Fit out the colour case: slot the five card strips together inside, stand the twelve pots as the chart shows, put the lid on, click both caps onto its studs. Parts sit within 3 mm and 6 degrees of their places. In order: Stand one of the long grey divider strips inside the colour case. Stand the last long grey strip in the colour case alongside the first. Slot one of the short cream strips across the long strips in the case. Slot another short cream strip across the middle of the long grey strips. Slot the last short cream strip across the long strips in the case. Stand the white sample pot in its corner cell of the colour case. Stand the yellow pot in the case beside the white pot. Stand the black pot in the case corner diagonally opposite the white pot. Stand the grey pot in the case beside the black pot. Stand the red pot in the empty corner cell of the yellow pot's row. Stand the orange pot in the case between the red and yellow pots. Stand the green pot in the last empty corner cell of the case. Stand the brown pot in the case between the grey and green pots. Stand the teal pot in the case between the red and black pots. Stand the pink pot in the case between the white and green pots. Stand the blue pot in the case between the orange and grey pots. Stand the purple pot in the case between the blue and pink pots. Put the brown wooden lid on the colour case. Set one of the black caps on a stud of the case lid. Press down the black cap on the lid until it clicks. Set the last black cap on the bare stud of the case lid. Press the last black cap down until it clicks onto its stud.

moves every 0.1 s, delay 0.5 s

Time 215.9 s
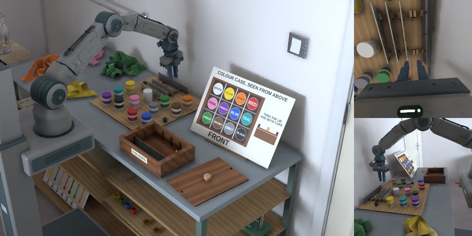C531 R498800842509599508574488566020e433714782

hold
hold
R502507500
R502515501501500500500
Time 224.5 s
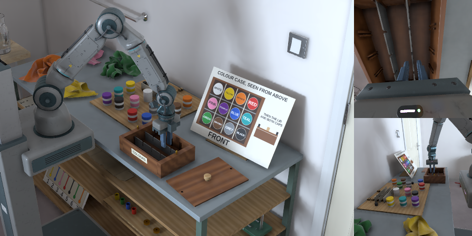C531 R492808712500600501574500567020e439679720

R491500554
R491500554e492501529
R491500554
R491500554500500500500
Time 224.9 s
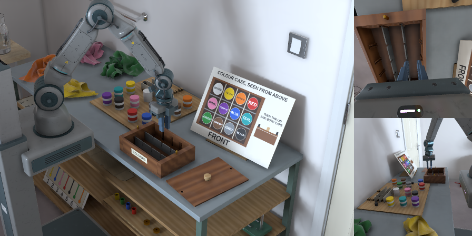C531 R489799728500600500574500567020e431674727

R492500553
R492500553
R491501553
R491500553
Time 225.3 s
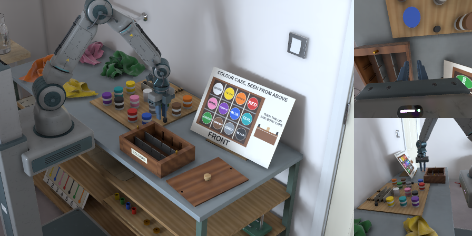C531 R486799748500600500574500567020e429674736

R492499554
R492500554500501500500
R491500554e491513529
R491500554
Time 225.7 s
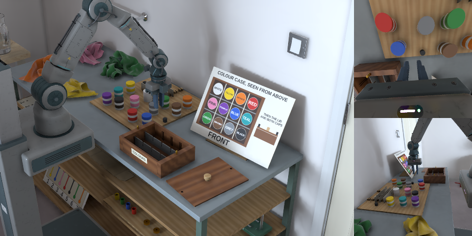C531 R481799774500600500574500567020e425677749

R491500554500500499500
R492500553
R492501553
R492503553
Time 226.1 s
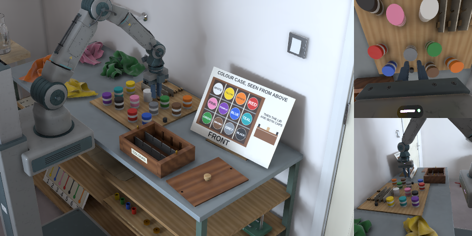C531 R478799794500600500574500567020e424680758

R493506547
R494511534
R496512520
R499508508
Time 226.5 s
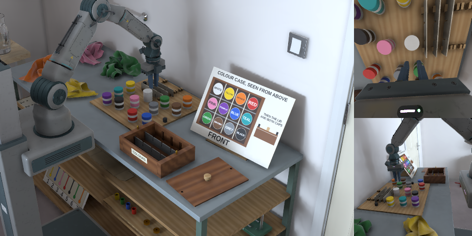C531 R474799817500600500575500567020e420687769

hold
hold
hold
hold
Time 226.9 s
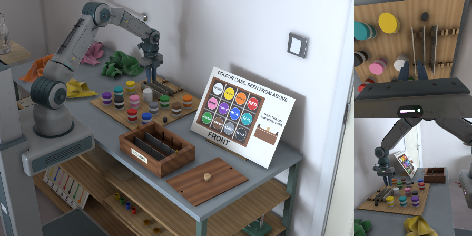C531 R471803835500600500575500567020e420697780

R500507500
R500515500
R500522500
R500523500
R500519499500500501500
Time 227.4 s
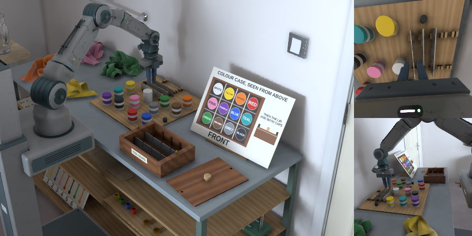C531 R471804836500600500575500567020e420698781

R501513500
R501506500
hold
hold
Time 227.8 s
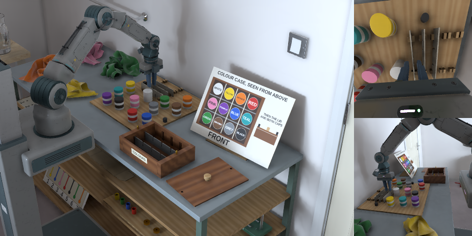C531 R471810836500600500575500567020e421701782

R500500500500500500480
hold
hold
hold
